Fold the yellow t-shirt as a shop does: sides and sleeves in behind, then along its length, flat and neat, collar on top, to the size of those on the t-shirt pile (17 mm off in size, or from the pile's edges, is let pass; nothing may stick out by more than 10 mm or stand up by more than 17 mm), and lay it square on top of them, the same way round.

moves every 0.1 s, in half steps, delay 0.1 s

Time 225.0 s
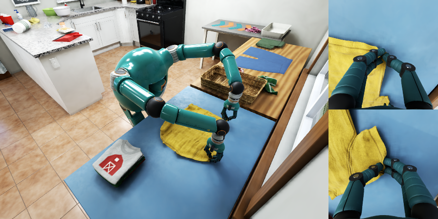C541 R562693373500600500576500435000t500492646i512507647m488508647e490621391 L598688437500600500581500441000t500506646i512497648m488495648e587602507

Rt500500499i500494499m500493499
Rt500506497i500494497m500495497
Rt500517493i500488494m500489494
R499502502t500525487i500482490m500483490
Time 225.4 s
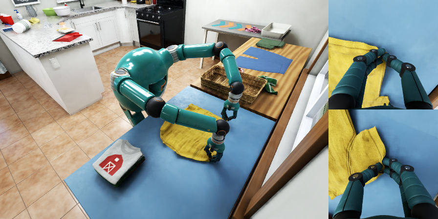C541 R562693373501600500576499435000t500490646i512504648m488505648e490621391 L598688437500600500581500441000t500506646i512497648m488495648e587602507

R496492502t500527484i500479488m500480489 L500498500500502500500
R496482502e494478495 L500496500500504500500
R498474503498500499500t500526485 L499494502500504500500
R495472506 L499494502500504500500
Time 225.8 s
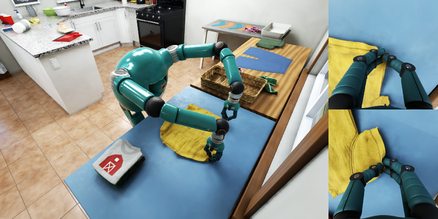C541 R561692373500600500576499435000t500493645i512505647m488505647e489619390 L598688437500600500580500440000t500506646i512497648m488495648e587602507

R494470505498500499500 L499496502500504500500
R495472504500500497500 L499496502
R495474504500500497500 L499496502500502500500
R496480502498500499500 L499498502500502500500
